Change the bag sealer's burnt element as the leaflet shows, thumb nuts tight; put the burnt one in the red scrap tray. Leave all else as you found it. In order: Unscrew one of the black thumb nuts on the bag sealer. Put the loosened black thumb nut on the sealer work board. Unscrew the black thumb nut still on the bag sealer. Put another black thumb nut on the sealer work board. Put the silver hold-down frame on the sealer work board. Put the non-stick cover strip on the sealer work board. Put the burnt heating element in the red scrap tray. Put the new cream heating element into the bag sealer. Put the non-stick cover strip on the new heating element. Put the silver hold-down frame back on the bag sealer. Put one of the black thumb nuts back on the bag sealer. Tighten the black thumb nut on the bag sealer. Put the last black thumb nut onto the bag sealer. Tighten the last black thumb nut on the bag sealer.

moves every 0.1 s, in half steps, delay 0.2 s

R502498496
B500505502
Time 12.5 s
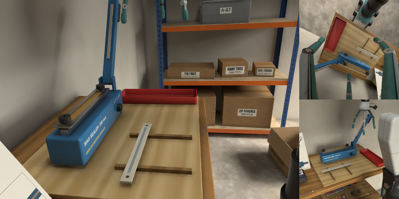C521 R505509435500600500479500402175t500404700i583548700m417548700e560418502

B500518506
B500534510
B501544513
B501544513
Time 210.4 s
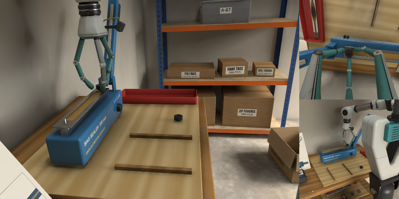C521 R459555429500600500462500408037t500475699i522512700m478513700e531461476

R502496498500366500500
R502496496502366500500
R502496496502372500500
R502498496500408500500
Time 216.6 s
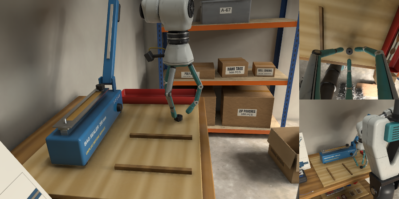C521 R518577421500600500550500587044t500471699i525514700m476514699e547469496

R500516498
hold
hold
hold
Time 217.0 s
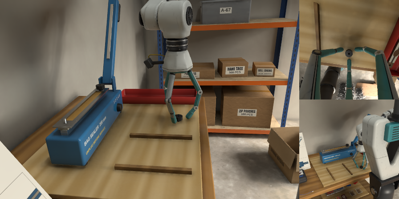C521 R518581421501600500550500587044t500471699i525514699m476514699e547471496

Rt500502500i497499500m502499500
Rt500508500i493496500m507496500
Rt500501500i498499500m501499500
Rt500505499i493496498m507496498
Rt500502500i498499500m501499500
Rt500504501i497498501m503498501
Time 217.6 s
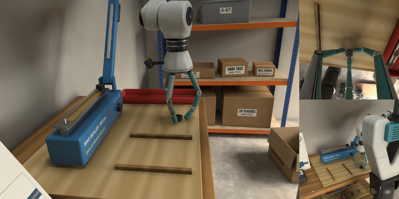C521 R518581421500600500550500587035t500475699i520512699m479512699e547471495

Rt500503501i498499501m502499501
Rt500501500i498499500m501499500
Rt500507498i491495497m508495497
Rt500512496i485491495m514492495
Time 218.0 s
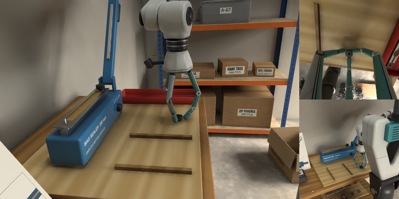C521 R518581421500600500550500587026t500480700i516510700m483510699e547471495

R500494498500498500500t500510497i488493496m512493496
R496478496500494500500
R487456489500486500500m512493496
R461440472500462500500t500510497i488493496
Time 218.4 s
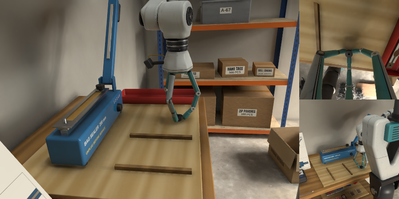C521 R518581421500600500550500587021t500482699i514508699m485509699e547471495

R430434453500436500500m512492496e460462460
R406432438500414500500i487493495m513492496
R394432431500402500500i487492495
R393432429500398500500t500511497i486492495m514491495
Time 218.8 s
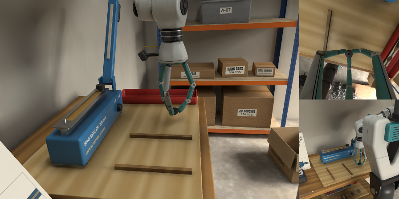C521 R510571416500600500527500596021t500482699i514508699m485509699e541465490

R392434431500396502500t500512496i484491494m516490494
R392434431500396502500t500513496
R390436431500396502500
R389442429500394500500m516489493
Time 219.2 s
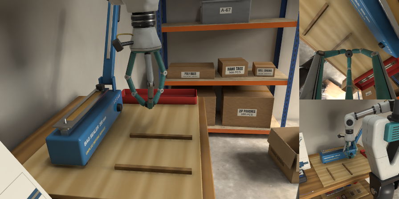C521 R494562406501600500476500597021t500483699i514508699m485509699e534462480

R387452426500392500500
R383468424500390502500
R381480424498388502500
R385490426500390502500
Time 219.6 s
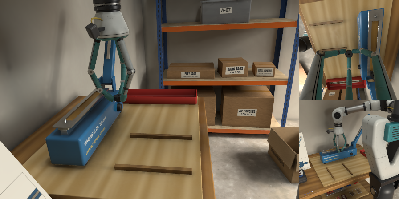C521 R475552395501600501425500566021t500483699i513508699m485509699e525461465

R392496431500396502500
R415504443500416502500
R442510460500440502500
R468508479500466504500
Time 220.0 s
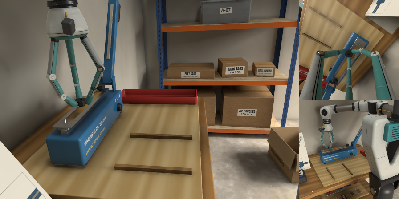C521 R455550382501600500400501508021t500483699i513508699m485509699e518466443

hold
hold
hold
R502498498
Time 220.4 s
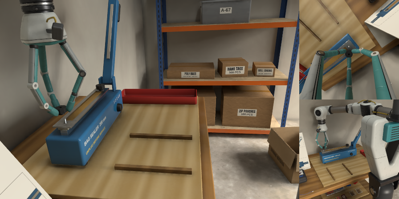C521 R447551377501600500402501481021t500483699i513508699m485509699e517469432

hold
R507498493502498500500
R512498485502496500500
R516498480500494500500
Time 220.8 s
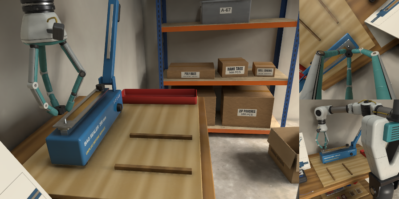C521 R447551377500600500402500481021t500483699i513508699m485509699e517468432

R518500478500494500500
R516500483
R511500489
R507504493500498500500
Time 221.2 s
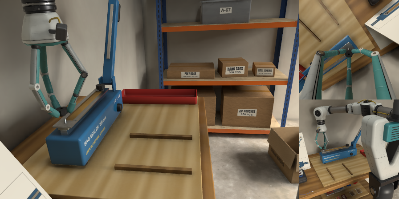C521 R449551375500600500402500478021t500483699i513508699m485509699e517468432

R505508494
R502512496
R502514498
R502512498
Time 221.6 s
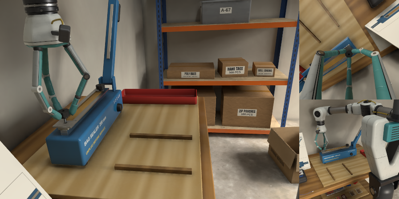C521 R450553373500600500403500477021t500483699i513508699m485509699e517469432

hold
hold
hold
R502500496500548500500t500516495i479488491m521486491
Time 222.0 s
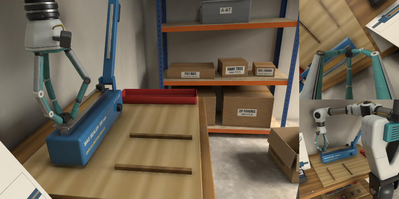C521 R450555373500600500403500477021t500483699i513508699m485509699e517470432

R502500498500598500500t500517494i478487490m523486490
R502500498500636500500m523485490e499496494
R502500498500646500500m522485490
R502500496500650500500t500518494i475487489m524483489
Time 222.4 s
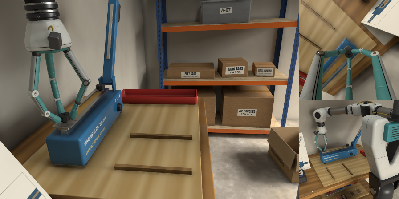C521 R450555373500600500402500519020t500483698i513508699m486509699e517470432

R502500496500650500500t500519493i474486488m525482488
R502500496500650500500t500520493m526482488
R502500496500650500500
R502500496500650500500i473485488m527481487
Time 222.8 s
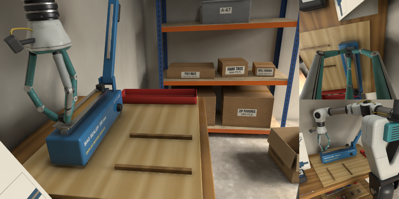C521 R450555374500600500451500587020t500483698i513508699m486509699e517469431

R502500496500650500500
R502500496500650500500
R502500496500652500500m526481488
R502500496502652500500
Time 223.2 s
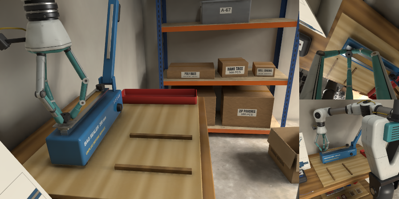C521 R450555374500600500536500593020t500483698i513508699m486509699e517468431

R502500496502650500500e503490494
R503500494502650502500
R503500494500650502500
R502500496500650502500
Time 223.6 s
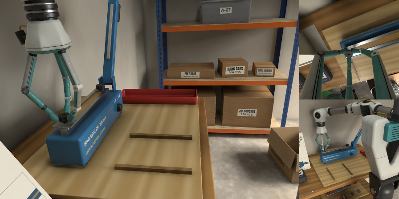C521 R450555374501600500591499542020t500483698i513508699m486509699e517468431

R500500496500650500500t500519494i473486488m525481488
R500500496500650500500
R500500496500650500500
R500500496500650502500
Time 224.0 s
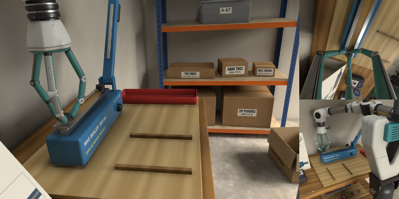C521 R450555374500600500585500448020t500483698i513508699m486509698e517466431

R500500496500650502500t500519494i474487489m524482488
R500500498500652500500
R498500498500652500500
R498500498500652500500t500518494i475488489m523482489
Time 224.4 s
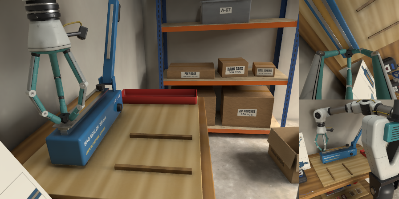C521 R450555374500600500526500403020t500483699i513508699m486509698e517465431

R500500498502642500500
R500500500500602500500
Rt500519493i474487489m524482488
hold
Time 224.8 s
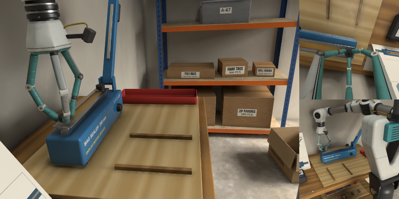C521 R450555373500600500444500417020t500483699i513508698m485508698e517464430

Rt500521493i473486488m526481487
Rt500522492i472485487m528480486
Rt500523492i471485486m529480485
Rt500512496i485492494m515489494
Rt500499500i500500501m500500501
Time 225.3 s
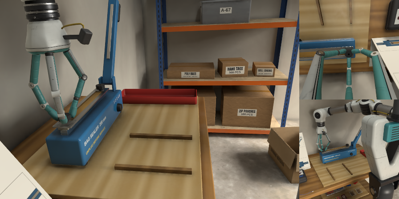C521 R450555373500600500432500426021t500482699i514508699m485509699e517464430

R500500500502500500500i501500500m499500500
Rt500499500i501501500m499501500
Rt500499500i501501499m498500499
Rt500498500i501501500m498501500
R502498498t500494500i505503500m496502500
Ri507504501m496503501
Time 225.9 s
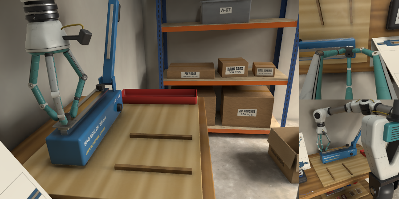C521 R450555374500600500432501427026t500480699i516509699m483509698e517464430

Rt500497501i505503501
hold
R502498498500474500500
R502498498500430500500i499500500m499501500
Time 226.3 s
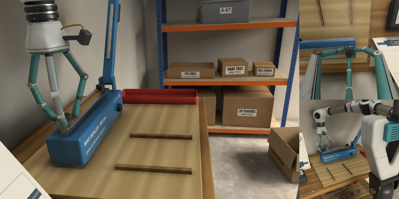C521 R450555374500600501432501426038t500474699i522513700m479512699e517464430

R502498498500390500500
R502498498500366500500
R504498496500358500500
R504498496500356500500
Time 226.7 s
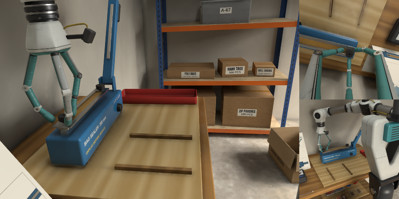C521 R450555374500600500467500406038t500475700i522513700m478513699e517464430

R504498496500356500500
R502498498500356500500
R502498498500356500500
R502498498500356500500
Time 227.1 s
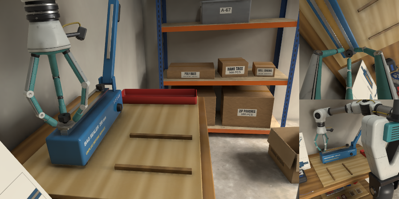C521 R450555374500600500557500418038t500475700i522513700m478513699e517466431

R502496498500356500500e498502496
R502496498500356500500
R502496498500356500500
R502496496500356500500
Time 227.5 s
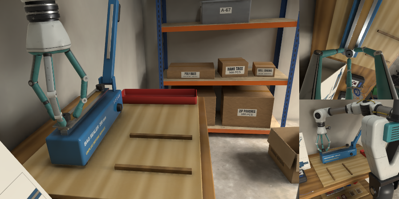C521 R450555374500600500597500477038t500475700i522513700m478513699e517467431

R502498498500356500500
R502498498500356500500
R502500498500356500500
R502498498500356500500
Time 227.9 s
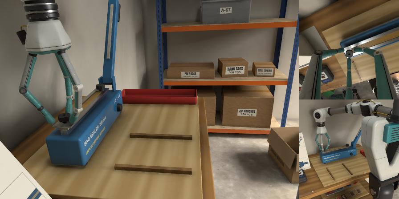C521 R450555374500600500582500557038t500475700i522513700m478513699e517467431

R502498498500356500500
R502498498500356500500
R502498496500356500500
R502498498500356500500
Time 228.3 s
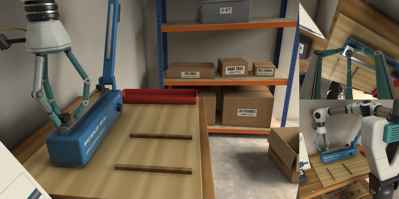C521 R450555374500600500501500600038t500475700i522513700m478513699e517468431

R502498498500356500500
R502498498500356500500
R502496498500356500500
R502496498500356500500e499500494
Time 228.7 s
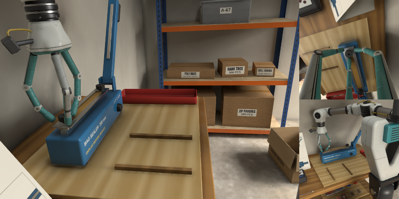C521 R450555374500600500434500575038t500475700i522513700m478513699e517469432

R502498498500356500500
R502498498500356500500
R502500496500382500500
R502498498500426500500
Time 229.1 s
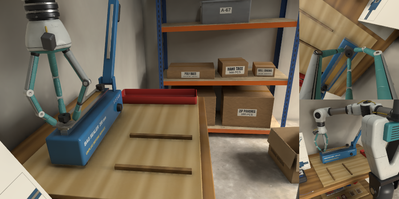C521 R450555374500600500400500501038t500475700i522513700m478513699e517469432

hold
hold
hold
hold
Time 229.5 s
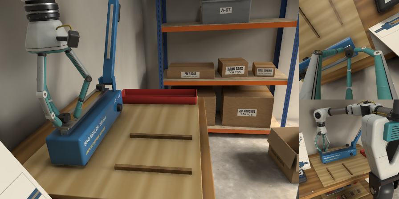C521 R450555374500600500409500459038t500475700i522513700m478513699e517470432

Rt500503500i497498500m502498500
Rt500505500i495497500m504497500
Rt500505500i495497500
Rt500505500i496497500m504498500
Rt500505499i494496498m506497499
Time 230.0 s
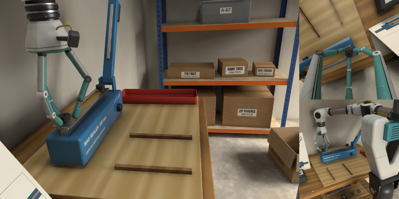C521 R450555374500600500409500459029t500479700i517511700m481510699e517470432

Rt500517494i478487491m521488492
R502498498502508500500t500521492i474485488m524486489
R502496498502546500500t500517494i479487491m519489492
R502496496500592500500t500514495i481488492m516490493
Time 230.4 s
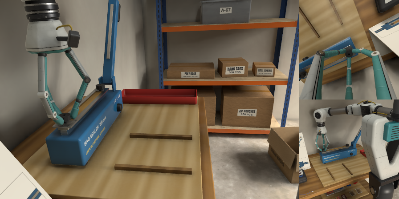C521 R450555374500600500408500460020t500483699i514509699m486508698e517470432

R502496496500626500500i482488493m515490494
R502496496500640502500t500513496m515491494
R502496496500642502500t500514496m516491494
R502496496500644502500t500515495i480487492m517490493
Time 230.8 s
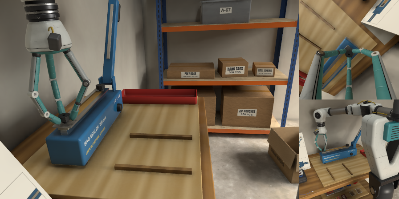C521 R450555374500600500400500510020t500483699i514509699m486508698e517469432

R502496498500644500500t500518494i478486490m520488491
R502496498500644500500t500519493i476484489m522487490
R502496496500644500500m523486490
R500496496500644502500m522487490
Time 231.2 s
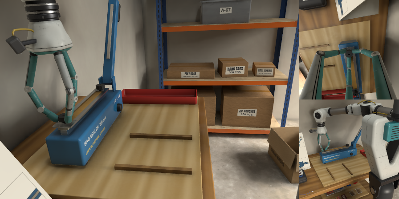C521 R450555374500600500440500580020t500483699i514509699m486508698e517469432

R500496498500644502500t500519493i475483488m523486489e498494496
R500496498500644500500t500520493m524486489
R500496498500646500500i474482488m525485489
R500496498500646500500t500521492i473482487
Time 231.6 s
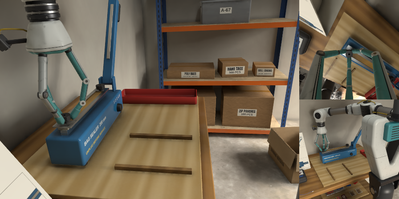C521 R450555374500600500520500598020t500483698i514509699m486508698e517468432

R500496498500646502500
R500496498502644502500t500520493i474482487m524485489
R502496498502644500500
R502496498500644500500i473481487m525484488
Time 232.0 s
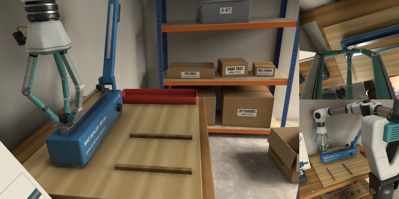C521 R450555374500600500587500550020t500484698i514509699m486509698e517468431

R502496498500644500500t500521493
R502496498500644502500
R502496498500644502500e499490494
R502496498500644500500
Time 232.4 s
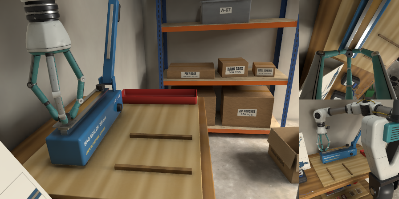C521 R450555374500600500591500460020t500484698i514509699m487508698e517467431

R502496498500644500500t500520493i474482487m523485489
R502498498500644500500
R502496498500644500500t500519493i475483488m522485490
R502496498500644500500t500520493i474482487m523485489
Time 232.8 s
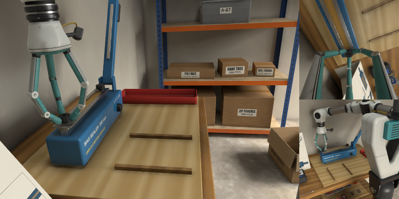C521 R450555374500600500541500409020t500483698i514509699m487508698e517465431

R502496498500646500500
R502496498502638500500t500521493i473481487m524485489
R502496498502598500500
R504496498500552500500
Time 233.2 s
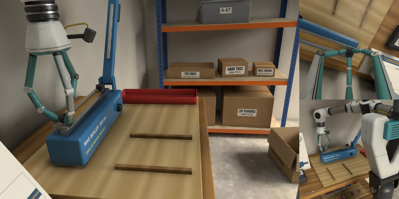C521 R450555374500600500450500413020t500483698i515508699m487508698e517464430

hold
Rt500520493i474483488m522485490
hold
Rt500519493i475483488m521486490
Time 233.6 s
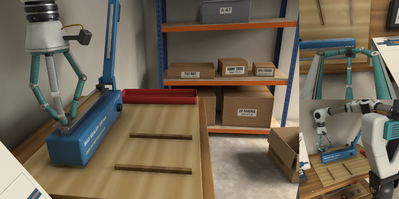C521 R450555374500600500432500427020t500483698i515508699m487508698e517464430

Rt500510497i487491495m511493496
Rt500501500i500499500m501500500
Rt500499500i501500500m500501500
Rt500498500i501500500m499500500
R502498496t500498500i501500500m499500500
Rt500498500i502501500m498501500
Rt500495500i505503500m495503500
hold
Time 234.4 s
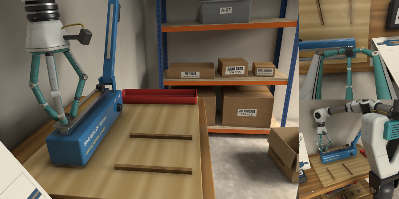C521 R450555374500600500432500427025t500480699i517510700m484510699e517464431

Rm496502501
hold
R502498498502476500500t500499501
R502498498502432500500
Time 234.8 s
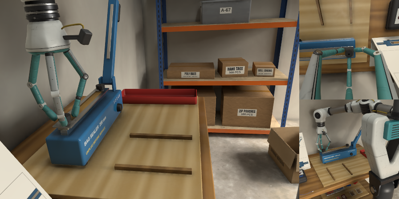C521 R450555374500600500432500427036t500475699i521513700m479512699e517464430

R502498498500390500500
R502498498500366500500
R502498500500358500500
R502498498500356500500
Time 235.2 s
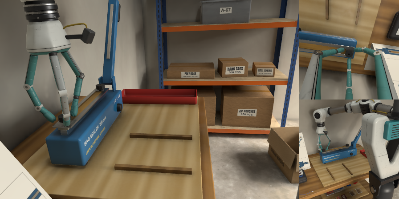C521 R450555373500600500457501410038t500474700i522513700m478513700e517464430

R502498496500356500500
R502498496500356500500
R502496498500356500500
R502498498500356500500
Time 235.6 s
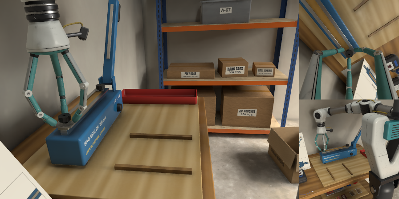C521 R450555374500600500538500408038t500474700i522513700m478513700e517466431

R502498498500356500500
R502498498500356500500
R502498498500356500500
R502498498500356500500
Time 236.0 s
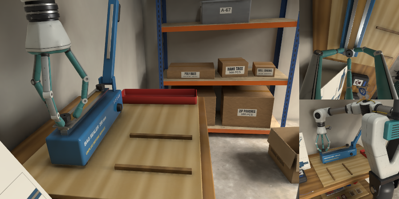C521 R450555374500600500594500467038t500474700i522513700m478513700e517467431

R502498498500356500500
R502496498500354500500
R502498498500354500500
R502498498500356500500
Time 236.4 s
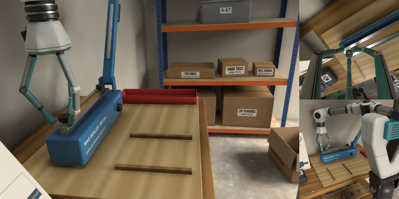C521 R450555374500600500588500548038t500474700i522513700m478513700e517468431

R502498498500356500500
R502498498500356500500
R502498496500356500500
R502498496500356500500
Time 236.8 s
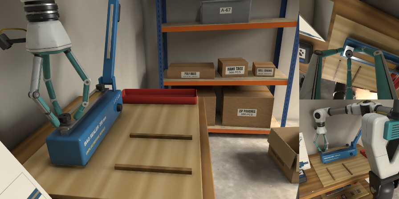C521 R450555374500600500512500599038t500474700i522513700m478513700e517469431

R502498498500356500500
R502498498500356500500
R502498498500356500500
R502498498500356500500
